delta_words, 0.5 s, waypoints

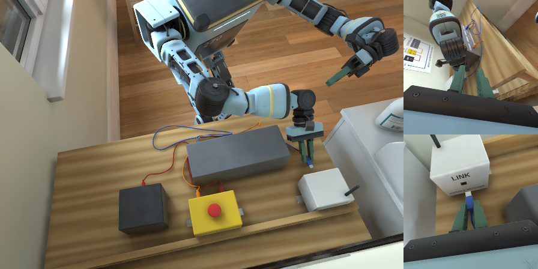R 324 819 376, 14 66 -74, -98 0 -19, 14. L 416 685 608, -81 40 -42, 20 87 44, 25. Base. Camera 869, -5 86 51, 100 6 0

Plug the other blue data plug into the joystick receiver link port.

R right 8 near 10 tipaway 0 close 14 L right 0 tipaway 0 B500500500
